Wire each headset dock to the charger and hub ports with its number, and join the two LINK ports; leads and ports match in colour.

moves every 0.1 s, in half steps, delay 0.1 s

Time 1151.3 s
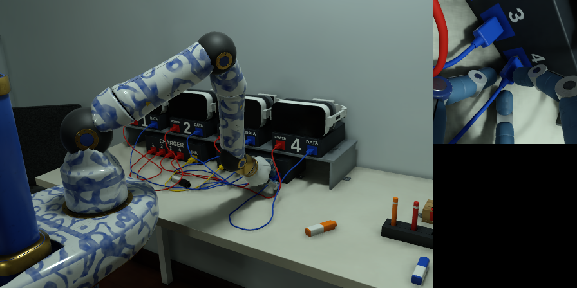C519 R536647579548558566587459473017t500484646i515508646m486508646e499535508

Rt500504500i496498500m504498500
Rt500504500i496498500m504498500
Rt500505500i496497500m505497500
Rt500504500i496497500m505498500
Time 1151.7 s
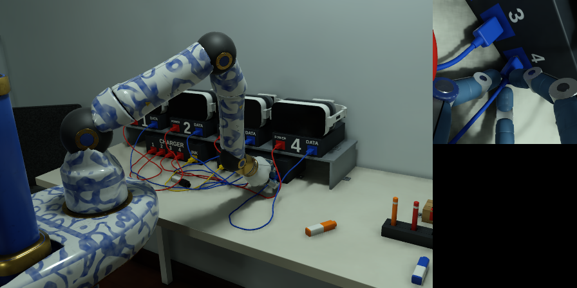C519 R536647579548558566587459473008t500488646i511506647m490506647e499535508

Rt500504500i496497500m503499500
Rt500503499i496498498m505497497
Rt500508496i490494494m511494493
Rt500511494i486492491m515491491
Rt500509496i489493494m512493493
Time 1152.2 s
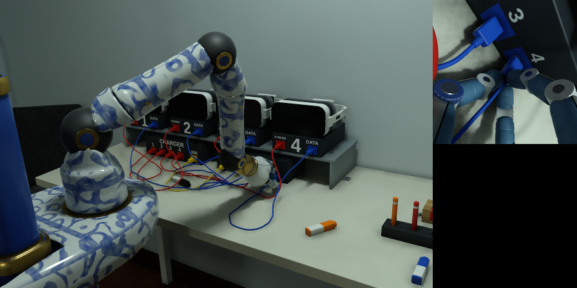C519 R536647579548558567587459473005t500490647i509505647m492505647e499535508

hold
R501500503t500510495i488493493m513492492
R504500506t500511494i487492492m514491491
R504498508t500512494i485492491m516491490
R505496510500498500500i486492491
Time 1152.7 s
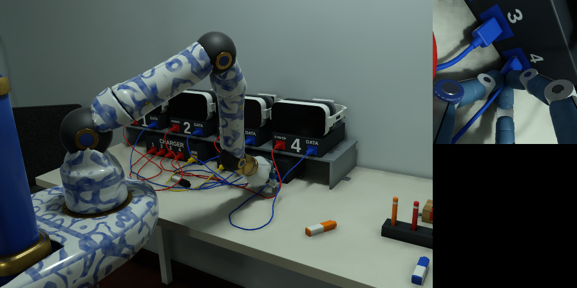C519 R536647579548558567587459473004t500490647i509505646m492505647e499535508

R504496514
R506496515
R507498517
R509498518
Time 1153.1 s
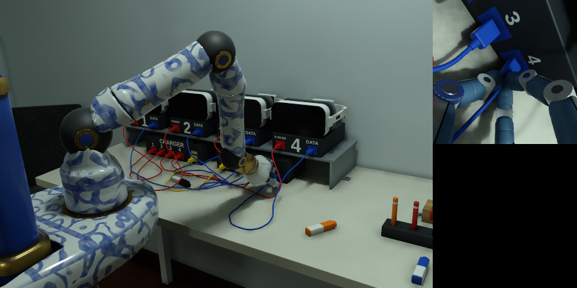C519 R536646580547558566587459473003t500490647i506504645m490504647e498534508

hold
Rt500508496i494496497m513495494
Rt500507497i497498499m511496495
hold
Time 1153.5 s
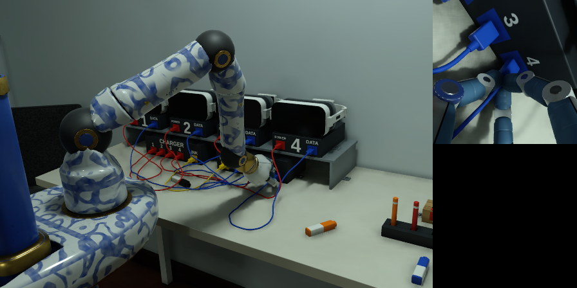C519 R536646580547558566587459474003t500489647i505503644m489503648e498534508

Rt500508496i496498498m512496494
Ri495497497m514495493
R510500516t500510495i494496496
R511500518t500511495i493496496m516494492
R510500520t500512494i492495495m517493491
R512500521i491495495m518493490
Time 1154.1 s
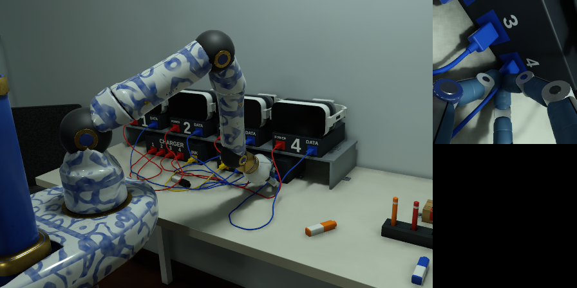C519 R536646580547558566588460474003t500489647i504502644m489503648e498534508

R512500521503500499500
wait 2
R505500510
R499500502t500513494
R500500500t500508496i496497497m513496493
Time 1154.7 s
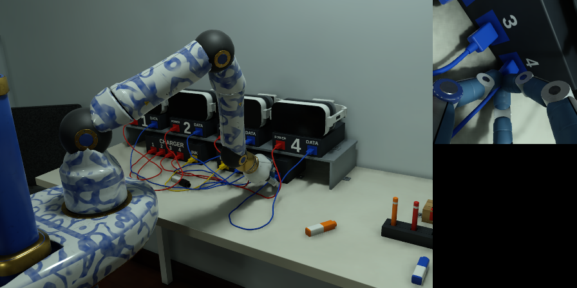C519 R536646580547558566588460473002t500489647i504503644m489503648e498534508

Rt500499498i504502500m503501496
Rt500493500i510505502m496504499
R501498503t500493500i512506503m495505499
Rt500493500m495505500
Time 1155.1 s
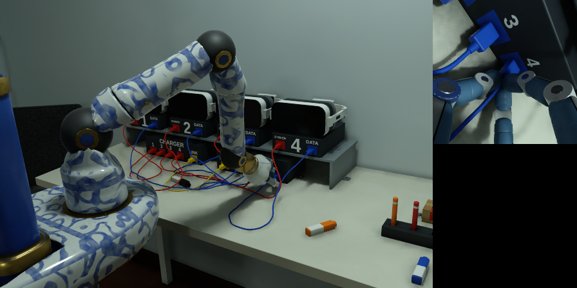C519 R536646580547558567587459473009t500486646i509505645m488506646e498534508

Rt500497500i504502501m497503500
Rm499501500
R498500499i501501500m499501501
R496498494m499500500
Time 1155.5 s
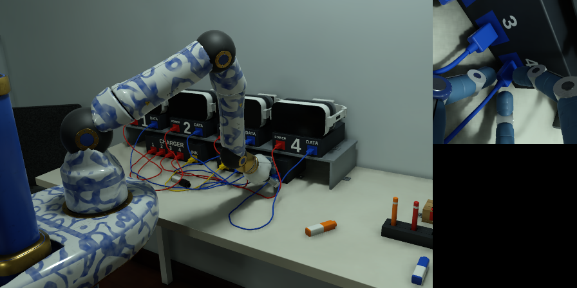C519 R536646580547557567587459473021t500481646i515509647m484509646e498534508

R493496489t500497500i503502500m497501500
R489498484501500498500t500496500i504502500m497502500
R485502480
R492502487501500498500i502501500
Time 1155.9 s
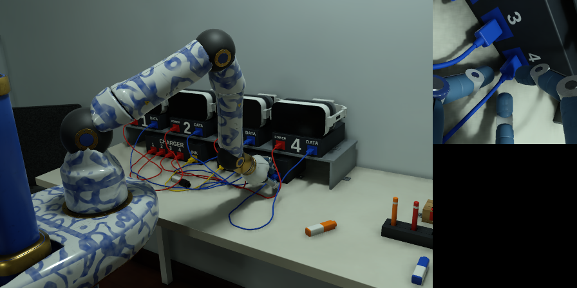C519 R534646577548557567587459473028t500478646i519511647m481511647e498533506

R497500495
hold
hold
R487484483
R471466465
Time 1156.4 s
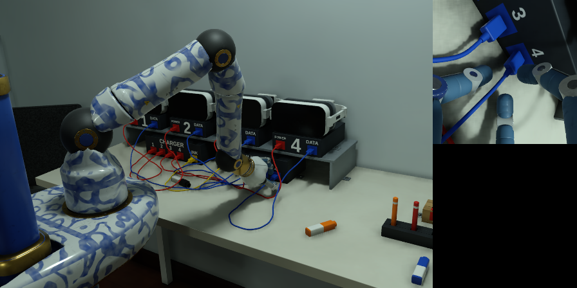C519 R533645576548557567587458473029t500478646i519511647m481511647e498532505

R464448463
R463438471
R461428491
R460424512
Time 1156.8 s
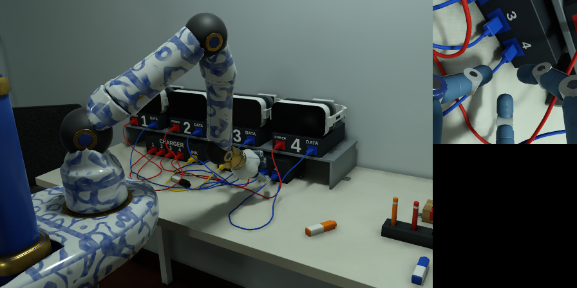C519 R525633569548557567587458473029t500478646i519511647m481511647e490518501

R459430537
R455442561499500502500
R457460572
R463478574
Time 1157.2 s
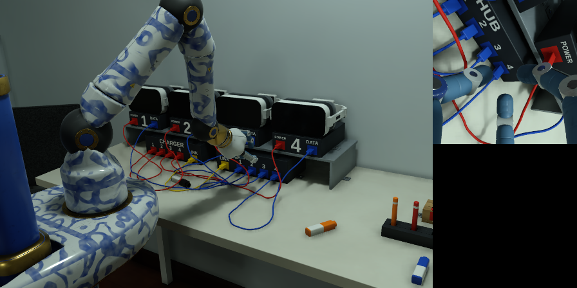C519 R516619579548557567587459473029t500478646i519511647m481511647e478508507

R480494569
R493504565
R510512554
R518514542
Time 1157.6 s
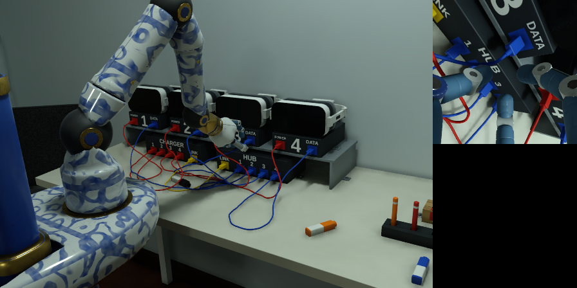C519 R512619594548557567587459473029t500478646i519511647m481511647e476510516

R514510521
hold
hold
hold
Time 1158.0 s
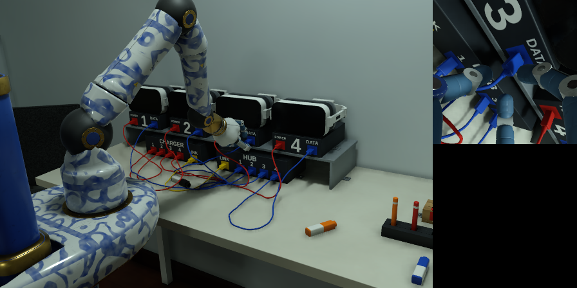C519 R515620598548557567587459473029t500478646i519511647m481511647e477512517

R504502508t500502500i497498500m503498500
R506506513i497498499m503498499
R508508515497500501500t500505498i492496497m508495497
R506506513t500501500i499499500m501499500
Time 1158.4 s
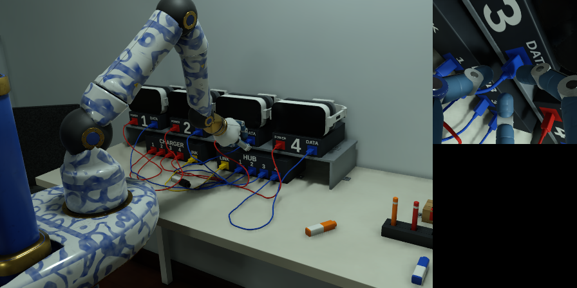C519 R516621599548557567587459473025t500479646i517510646m483510646e478514519

R504504508t500504499i495497498m505497498
Rt500499501i502501501m497501501
Rt500501499i498499499m502499499
Rt500500501i500500501m500500501
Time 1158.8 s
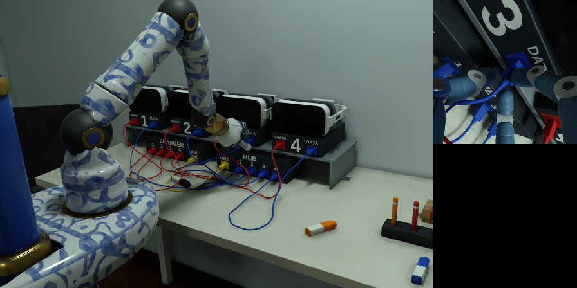C519 R516622601547558566587459473018t500482645i514508645m486508645e478514519

Rt500503501i498499501m502499501
hold
Rt500504501i497498501m503498501
Rt500505500i496498500m504498500
Rt500506500i496498500m504498500
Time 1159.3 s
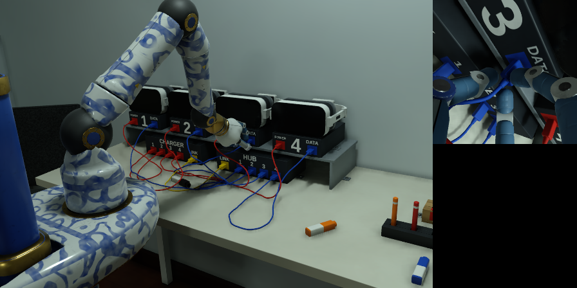C519 R516622601547558566587459473013t500485647i512507647m488507647e478514519

Rt500506500i495497500m505497500
Rt500506500i498499500
Rt500503499i497498499m503498499
Rt500509496i490494495m509495495
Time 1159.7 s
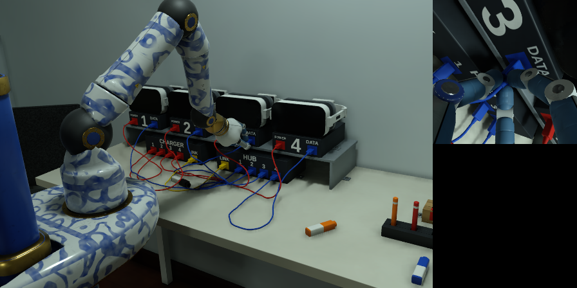C519 R516622601547558566587459473006t500489648i510506648m491506648e478514519

Rt500512494i486492492m514492492
Rt500511495i487493493m512493493
hold
R501500504t500511494i487492492m514492492
